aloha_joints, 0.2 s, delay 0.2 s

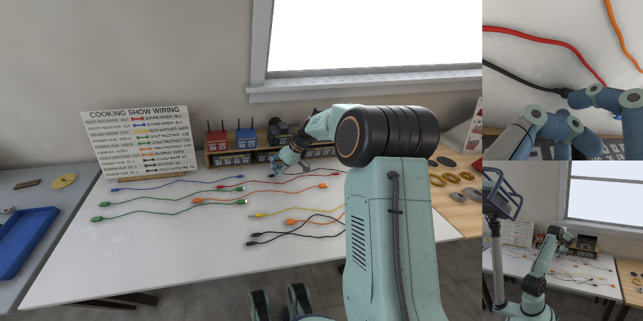R joints 13 33 84 28 62 -123, 524 -33 23, -2 39 -92, -8 92 39, 22, tips 0 28 100, 12 7 133, -12 7 132. Torso joints 164. Base. Head -8 45. Camera 61 199 596, 70 -10 -71, -14 -99 0
[0.234, 0.571, 1.466, 0.484, 1.089, -2.151, 0.15, 0.000, 0.028, 0.100, 0.012, 0.007, 0.133, -0.012, 0.007, 0.132, 0.164, 0.000, 0.000, 0.000, -0.139, 0.786]

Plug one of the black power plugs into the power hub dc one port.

[0.236, 0.579, 1.461, 0.484, 1.091, -2.141, 0.15, 0.000, 0.027, 0.100, 0.012, 0.007, 0.132, -0.013, 0.007, 0.133, 0.164, 0.000, 0.000, 0.000, -0.139, 0.788]
